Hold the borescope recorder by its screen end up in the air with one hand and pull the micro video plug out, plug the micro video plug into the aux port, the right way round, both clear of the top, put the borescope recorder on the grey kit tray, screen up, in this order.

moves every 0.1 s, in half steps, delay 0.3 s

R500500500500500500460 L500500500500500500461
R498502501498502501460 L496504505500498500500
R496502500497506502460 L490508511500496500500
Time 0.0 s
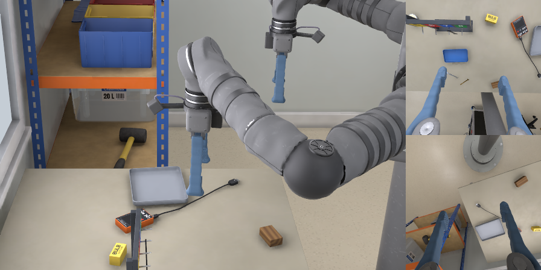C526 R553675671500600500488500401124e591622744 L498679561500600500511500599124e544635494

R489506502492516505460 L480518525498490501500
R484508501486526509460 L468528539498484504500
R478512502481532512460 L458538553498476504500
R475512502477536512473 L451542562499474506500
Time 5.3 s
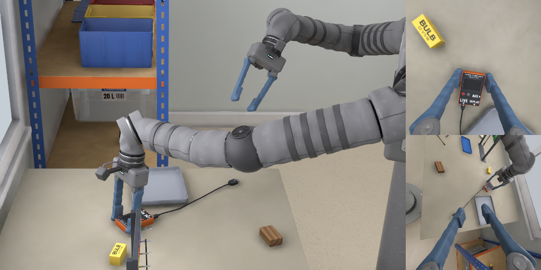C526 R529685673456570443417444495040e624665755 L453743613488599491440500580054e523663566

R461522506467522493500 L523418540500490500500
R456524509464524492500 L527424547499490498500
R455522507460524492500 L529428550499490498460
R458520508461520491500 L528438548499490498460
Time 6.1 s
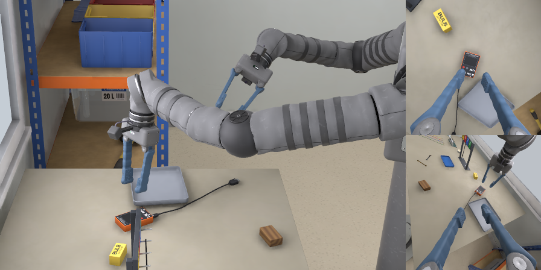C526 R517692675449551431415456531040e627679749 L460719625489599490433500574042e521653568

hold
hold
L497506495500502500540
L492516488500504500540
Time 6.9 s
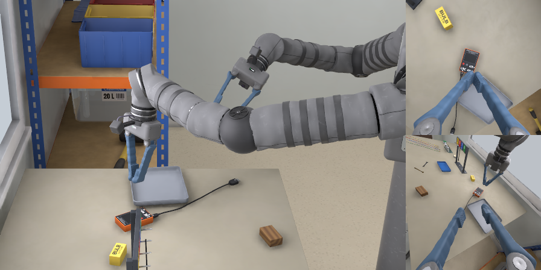C526 R516692675448549431416458533040e627679748 L459720624489599490434500575000e521654568

L475544461501514502540
L483532473501510502529
L491516486
hold
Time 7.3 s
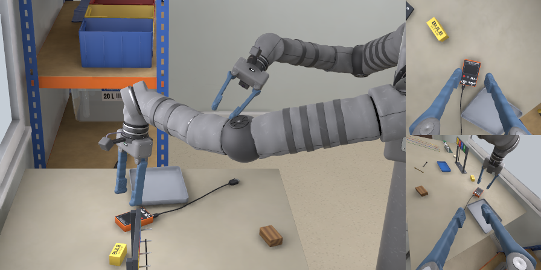C526 R516692675448549431416458533040e627679748 L454729617489599491442501581080e522658565

L499502498
hold
hold
L500506500
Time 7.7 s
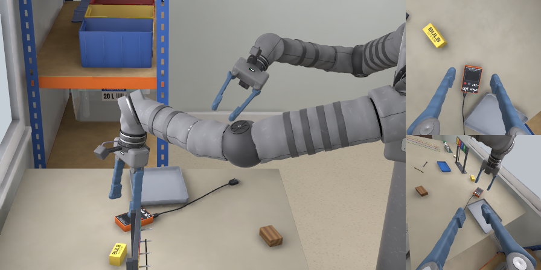C526 R516692675448549431416458533040e627679748 L453731615488599492444500583085e522659564

L500514500
L499530498
L497542499
L496550498500502500500
L496550498
L496540498
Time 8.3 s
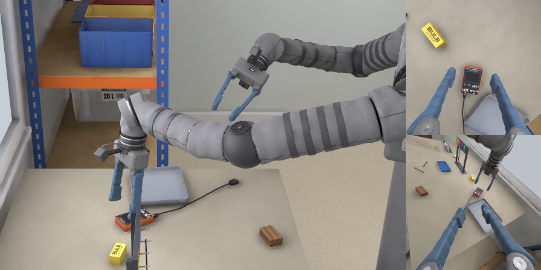C526 R516692675448549431416458533040e627679748 L453735615488599492444500583085e523661565

L497528499
L498514501
hold
hold
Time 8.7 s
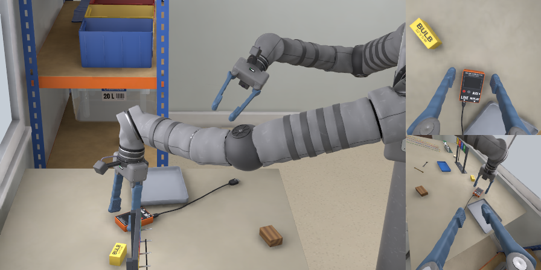C526 R516692675448549431416458533040e627679748 L452743614488599492444500583085e524664568

L500500500500500500460
L500500500500500500460
L500500500500500500460
hold
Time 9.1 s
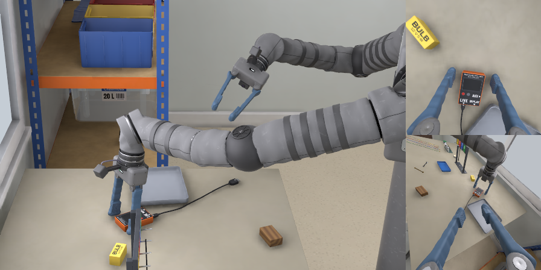C526 R516692675448549431416458533040e627679748 L452744615488599492445500583085e524664568

hold
L500500500500500500475
hold
L500500500
hold
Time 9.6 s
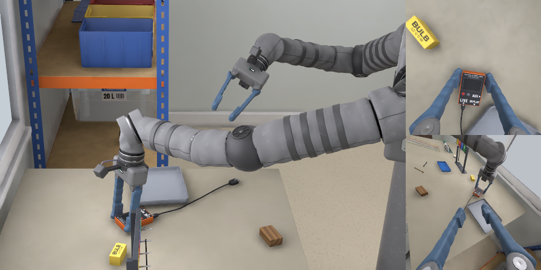C526 R516692675448549431416458533040e627679748 L452744615488599492445500583054e524664568

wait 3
R498500501497500499500 L501490502
R496502500497502499500 L502478503500498500500
R491504501492504498500 L506452510500496500500
R487506501489506498500 L511432521502494499500
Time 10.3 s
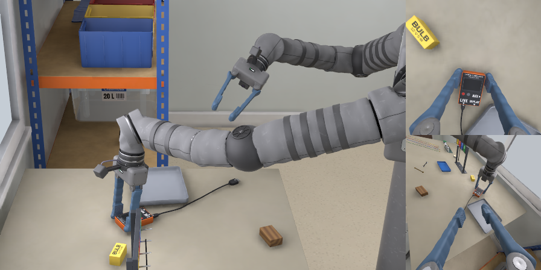C526 R516692675448549431416458533040e627679748 L452744615488599492445500583054e524664568

R482508505482508495500 L520412535502492499500
R475512506477510493500 L527404547499488498500
R468516506470512490500 L536402557499484498500e488452519
R464518506466512491500 L542406566499482498500
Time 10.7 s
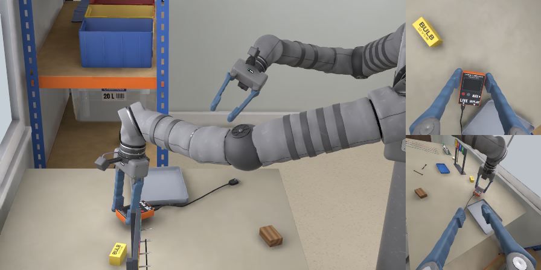C526 R514693675447547429416460537040e627682747 L454735617488599492443499582054e523661566

R459518507463512490500 L546414573499480498500
R459520507462512489500 L548424576499480498500
R457520506461512487500 L549436580499478498500
R457520503462512489500 L549448578501478497500
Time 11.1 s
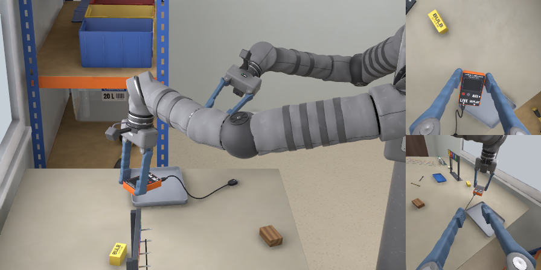C526 R509696677444537425417473549040e625688742 L460719627488599491435499576054e521653570

R456522495467510490500 L543462572502480499500
R455528481474508493500 L538474564500484500500
R455532467485504495500 L528484548500488500500
R458534460492502498500 L521492537500492500500
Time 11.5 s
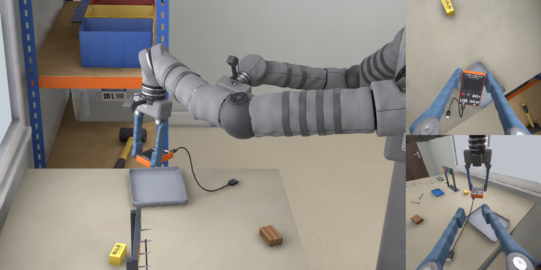C526 R501699677442523422419492558040e622695735 L468708640490599489426500567054e522647580

R468528464 L512496523
R479520471 L507498515502498499500
R488510484 L504498510
hold
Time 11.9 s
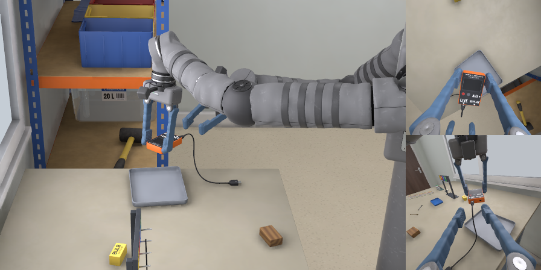C526 R494705672441517421420500560040e615698727 L473705649491599488421500562054e523645586

hold
hold
hold
hold
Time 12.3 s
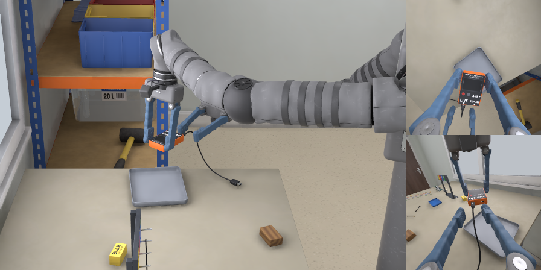C526 R492706669440517421420500560040e614699726 L473705650491599489421500561054e523645587

hold
hold
hold
hold
